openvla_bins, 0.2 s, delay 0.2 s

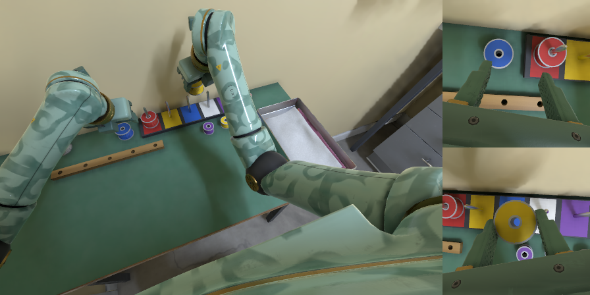R -73 -184 565, -29 13 95, 81 -50 32, 48. L -279 -74 551, -11 6 99, 97 -20 12, 60. Base. Head -20 57. Camera 524, 0 -54 -84

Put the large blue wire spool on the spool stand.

116 130 127 129 127 126 87 121 132 134 128 126 127 148 128 128 128 128 128
